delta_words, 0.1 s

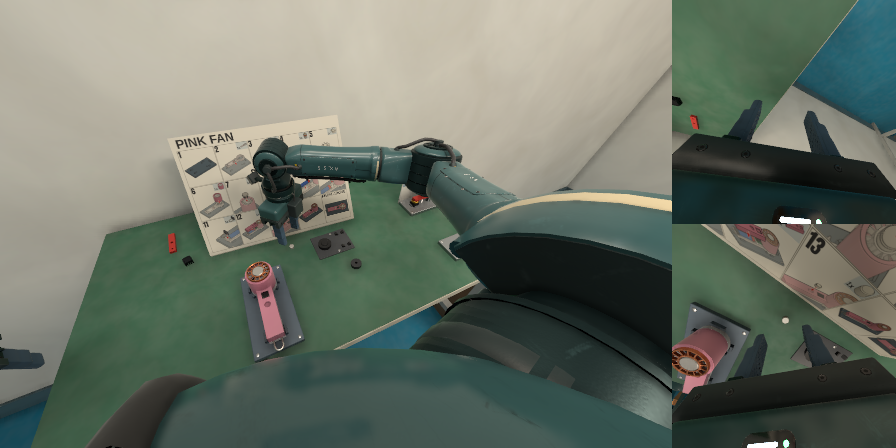R -122 433 403, 0 100 0, 38 0 93, 50. L -482 390 75, -24 94 23, -74 -2 -67, 60. Base. Camera 502, 0 71 71, 100 0 0

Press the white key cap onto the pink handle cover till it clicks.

R left 1 down 14 away 4 cw 3 L right 0 B500500500
